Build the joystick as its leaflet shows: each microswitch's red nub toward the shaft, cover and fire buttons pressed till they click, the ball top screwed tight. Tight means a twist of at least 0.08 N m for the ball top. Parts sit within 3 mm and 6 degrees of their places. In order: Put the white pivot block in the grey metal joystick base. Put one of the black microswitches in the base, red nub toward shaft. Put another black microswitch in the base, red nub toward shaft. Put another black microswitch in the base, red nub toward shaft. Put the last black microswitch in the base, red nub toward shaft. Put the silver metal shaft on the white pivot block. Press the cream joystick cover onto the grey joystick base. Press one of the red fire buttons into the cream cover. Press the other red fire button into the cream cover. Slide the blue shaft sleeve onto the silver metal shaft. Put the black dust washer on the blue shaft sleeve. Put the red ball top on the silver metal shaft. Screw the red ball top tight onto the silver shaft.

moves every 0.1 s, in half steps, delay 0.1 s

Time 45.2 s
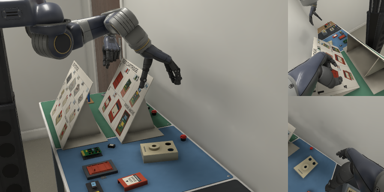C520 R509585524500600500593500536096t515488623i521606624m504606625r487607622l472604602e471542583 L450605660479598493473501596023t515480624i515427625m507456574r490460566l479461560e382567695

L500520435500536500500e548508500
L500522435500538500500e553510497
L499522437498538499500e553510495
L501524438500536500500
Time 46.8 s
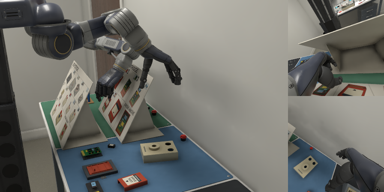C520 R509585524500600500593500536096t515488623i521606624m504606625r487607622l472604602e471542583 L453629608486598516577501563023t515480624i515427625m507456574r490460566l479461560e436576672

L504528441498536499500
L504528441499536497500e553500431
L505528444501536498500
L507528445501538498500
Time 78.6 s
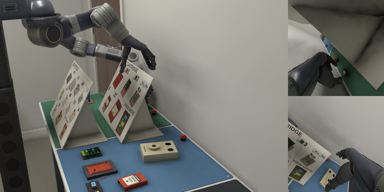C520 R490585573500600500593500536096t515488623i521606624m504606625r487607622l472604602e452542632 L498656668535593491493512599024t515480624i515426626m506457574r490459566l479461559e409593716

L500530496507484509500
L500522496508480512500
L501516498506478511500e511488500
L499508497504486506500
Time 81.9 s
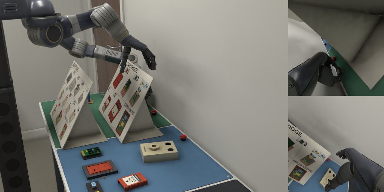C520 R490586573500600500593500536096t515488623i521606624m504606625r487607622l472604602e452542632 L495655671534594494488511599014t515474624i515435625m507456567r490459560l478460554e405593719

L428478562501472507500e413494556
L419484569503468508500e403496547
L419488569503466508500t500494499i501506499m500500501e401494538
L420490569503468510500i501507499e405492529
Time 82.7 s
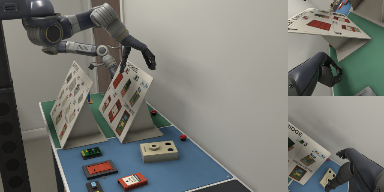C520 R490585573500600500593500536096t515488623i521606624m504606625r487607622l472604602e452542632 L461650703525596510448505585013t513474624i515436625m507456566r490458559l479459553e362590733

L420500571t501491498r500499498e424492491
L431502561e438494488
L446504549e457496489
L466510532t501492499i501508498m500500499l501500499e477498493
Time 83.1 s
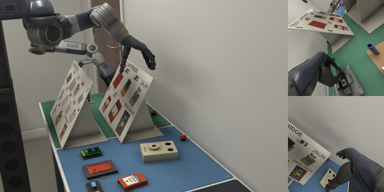C520 R490585573500600500593500536096t515488623i521606624m504606625r487607622l472604602e452542632 L446650717524596510448505585014t513474624i515436626m507455564r490457557l478459552e347589730

L484514513t501495499i501505498m500501501r500501501l501500500
L493512501m500501502r500501502l501501501
L498508499i501505499m500501503l500501502
Lr500500502l500501502
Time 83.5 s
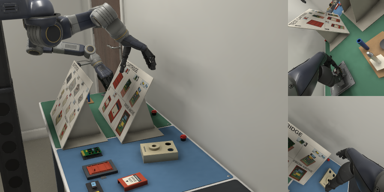C520 R490585573500600500593500536096t515488623i521606624m504606625r487607622l472604602e452542632 L444653719524597510448504585014t513474624i515435625m507456566r490458559l479460553e346590729

hold
hold
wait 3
L500498496
hold
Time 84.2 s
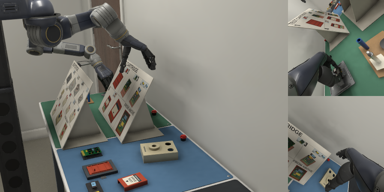C520 R490585573500600500593500536096t515488623i521606624m504606625r487607622l472604602e452542632 L444653719524597510448504585014t513474624i515435626m507456567r490458560l478460554e346590729

hold
hold
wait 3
L499504502496500499500
L500510504493502495500
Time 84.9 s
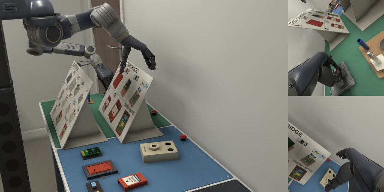C520 R490585573500600500593500536096t515488623i521606624m504606625r487607622l472604602e452542632 L444654719524597509448505585014t513474624i515435626m507456567r490458560l478460554e346590729

L499512502
L498510499498500499500
L498510499
L499508497
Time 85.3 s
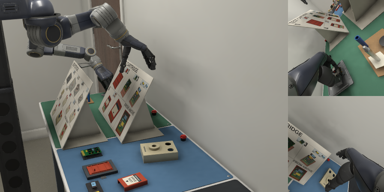C520 R490585573500600500593500536096t515488623i521606624m504606625r487607622l472604602e452542632 L444656720526596506448508585014t514474624i515435626m507456567r490458560l478460554e347592727

L499504497
hold
hold
hold
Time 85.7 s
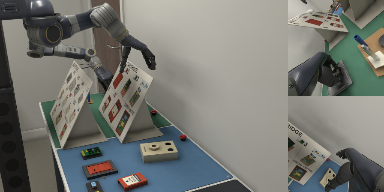C520 R490585573500600500593500536096t515488623i521606624m504606625r487607622l472604602e452542632 L444657720526596506448508585013t514474624i515435626m507456567r490458560l478460554e347593727

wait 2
L499500497t501498500i500503499
Lt500501500i500501500
Lt500502500i500498500
Lt500503500i500497500
L500496500t500504500i500496500
L499492497t501506500i500492500m500500502r500501502l500500501
L499476497499498502500t501503500r500502503l501501502
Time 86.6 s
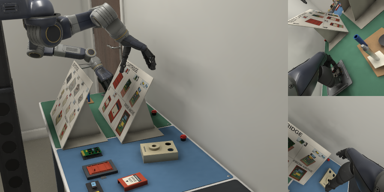C520 R490585573500600500593500536096t515488623i521606624m504606625r487607622l472604602e452542632 L444657720526596506448508585019t513478624i515431626m507456567r490458560l478460554e347593727

L501464498499496502500i500496500m499500505r500502503l501502503
L507468494498486506500m499500505r500501503l501501503e503480514
L513480488494476510500e509482516
L519490486491472512500t501500500m500500502r500500502
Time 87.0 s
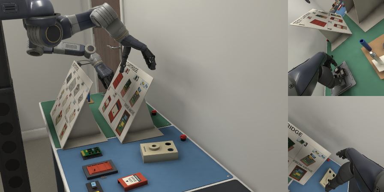C520 R490585573500600500593500536096t515488623i521606624m504606625r487607622l472604602e452542632 L445651719522597506441508581024t514481624i515426626m506456572r490460564l479462558e347589730

L523492486490468513500m500500501r500500502l500500501
L523494486490466513500m500500501l500500501
L524496484489466511500
L524496484487466510500
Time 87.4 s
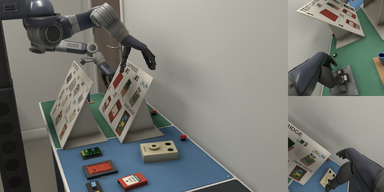C520 R490585573500600500593500536096t515488623i521606624m504606625r487607622l472604602e452542632 L450650716510599503423506563024t515481624i515426626m506457574r490460566l479461559e351588732

L521496485487466510500
L521496485486466509500e519498506
L523498486486466507500e519498506
L522498487486466507500
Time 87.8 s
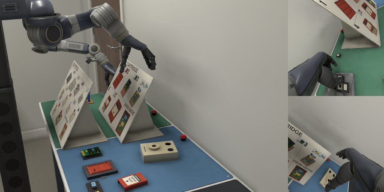C520 R490585573500600500593500536096t515488623i521606624m504606625r487607622l472604602e452542632 L454649713504600495410506544024t515481624i515426626m506457574r490460566l479461559e354588733

L521498485484466507500
L521498485483466504500
L521498485484468502500
L521498485484468502500
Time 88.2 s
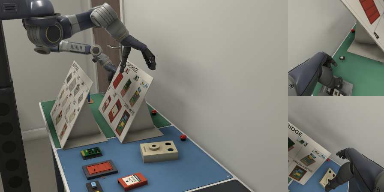C520 R490585573500600500593500536096t515488623i521606624m504606625r487607622l472604602e452542632 L460649710501598482401504515024t515481624i515426626m506457574r490460566l479461559e357591732

L520498487484466502500
L520500487484466502500
L519500486485466500500
L519500486484466498500
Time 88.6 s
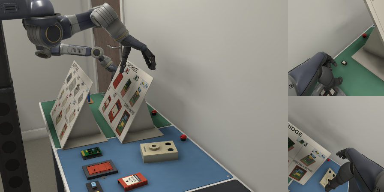C520 R490585573500600500593500536096t515488623i521606624m504606625r487607622l472604602e452542632 L465649707506595471401503489024t515481624i515426626m506457574r490460566l479461559e358597727

L519500486484466498500e503532471
L519502484484466498500
L519502484484466496500
L519502486485466494500
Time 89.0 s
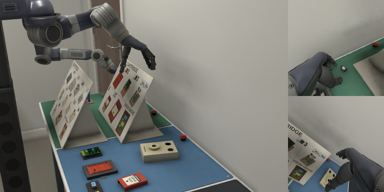C520 R490585573500600500593500536096t515488623i521606624m504606625r487607622l472604602e452542632 L470650703516591461407501463024t515481624i515426626m506457574r490460566l479461559e358605719

L517502485486468492500
L515504484486470492500
L514504486488472493500
L510506491491478494500
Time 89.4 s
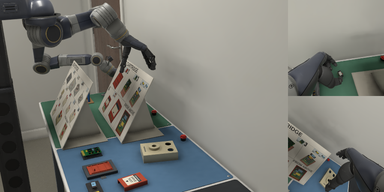C520 R490585573500600500593500536096t515488623i521606624m504606625r487607622l472604602e452542632 L474650700531585457419500442024t515481624i515426626m506457574r490460566l479461559e358614706

L505506493495486496500
L501504496497492497500
L499504497499494497500
hold
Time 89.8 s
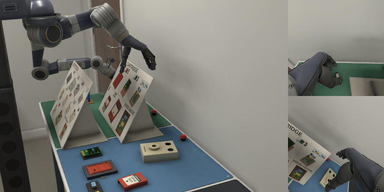C520 R490585573500600500593500536096t515488623i521606624m504606625r487607622l472604602e452542632 L476652699538582457425500434024t515481624i515426626m506457574r490460566l479461559e358617699

hold
hold
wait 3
L496500499
hold
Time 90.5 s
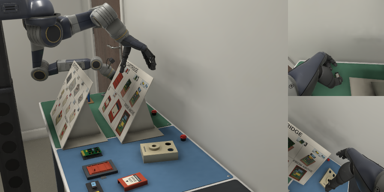C520 R490585573500600500593500536096t515488623i521606624m504606625r487607622l472604602e452542632 L476652699538582458425500433024t515481624i515426626m506457574r490460566l479461559e357617699

hold
hold
L498498499
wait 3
L498514499
L500530500
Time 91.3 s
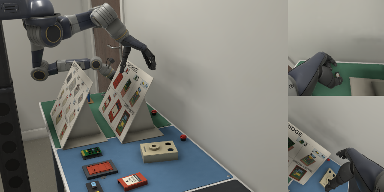C520 R490585573500600500593500536096t515488623i521606624m504606625r487607622l472604602e452542632 L476653699538582458425500433024t515481624i515426626m506457574r490460566l479461559e357617699

L500536500e503498503
L500534500
L497528501
L498518499
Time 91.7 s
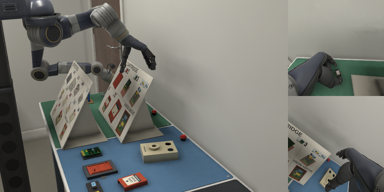C520 R490585573500600500593500536096t515488623i521606624m504606625r487607622l472604602e452542632 L476661700538582457425500434024t515481624i515426626m506457574r490460566l479461559e358617699

L498508499
hold
hold
Lt500496500i500505500
Lt500495500i500506500
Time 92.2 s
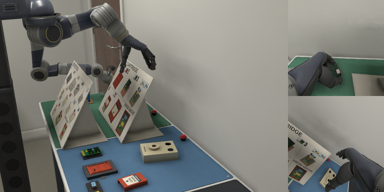C520 R490585573500600500593500536096t515488623i521606624m504606625r487607622l472604602e452542632 L476662700538582457425500433023t515480624i515427626m506457574r490460566l479461559e358617698

Li500506500
Lt499495500i499507500
Lt499496500i499506500
Lt499496500i500507500
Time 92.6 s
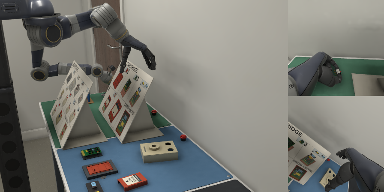C520 R490585573500600500593500536096t515488623i521606624m504606625r487607622l472604602e452542632 L476662700538582457425500433014t515475625i515434626m506457574r490460566l479461559e358617698

Lt500498500i501505499
Lt500494498i501508497m500500499r500499499l500499499
Lt501493498i501508497m500500497r500500497l501500497
Lt500495499i500505499
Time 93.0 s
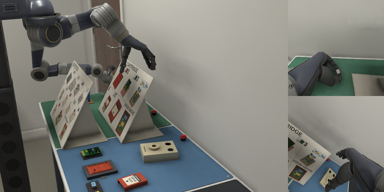C520 R490585573500600500593500536096t515488623i521606624m504606625r487607622l472604602e452542632 L476662700538582457425500433013t515475624i515436625m506456573r490460565l479461558e358617698

Lm500500497r500500497l501500497
Lm500500497r500499498
Lm500500497r500499498l500499499
L498496499
L496480500
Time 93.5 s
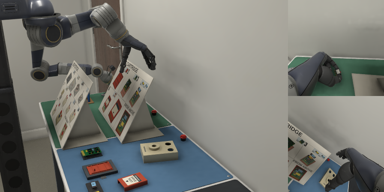C520 R490585573500600500593500536096t515488623i521606624m504606625r487607622l472604602e452542632 L476662700538582457425500433014t515475625i515436626m506456569r490459561l479460555e358617698

L491462507500502500500
L470456527500506500500
L448460548500508500500
L431470565500508500500
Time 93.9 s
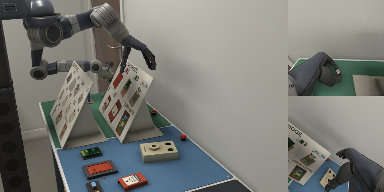C520 R490585573500600500593500536096t515488623i521606624m504606625r487607622l472604602e452542632 L471655704537582457424500435014t515475625i515436626m506456568r490459561l479460555e352613705

L422478572500510500500
L420486576500510500500t501493498i501506498m500500499r500499499l500499499
L423492573500510500500i501507498r500499498
L433496564500508500500t501492498m500500498l500499499
